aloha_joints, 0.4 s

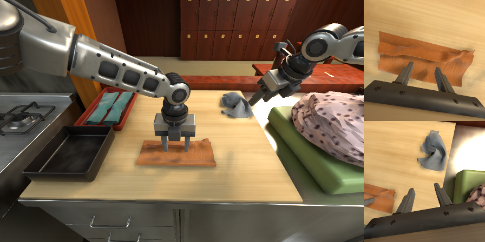R joints 120 52 -122 95 101 -56 16, 551 -253 148, 40 18 -90, 39 -92 0, 50. L joints 111 7 -127 88 116 -59 65, 448 18 35, 0 0 -100, -3 -100 0, 55. Torso joints 474. Base. Head 0 40. Camera 125 0 415, 77 0 -64, 0 -100 0
[1.942, 0.123, -2.210, 1.540, 2.016, -1.038, 1.139, 0.50, 2.087, 0.900, -2.127, 1.650, 1.758, -0.977, 0.277, 0.45, 0.474, 0.000, 0.000, 0.000, -0.001, 0.697]

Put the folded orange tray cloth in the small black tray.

[1.908, 0.112, -2.224, 1.533, 1.990, -1.011, 1.154, 0.50, 2.087, 0.900, -2.127, 1.650, 1.759, -0.977, 0.277, 0.45, 0.474, 0.000, 0.000, 0.000, 0.000, 0.697]
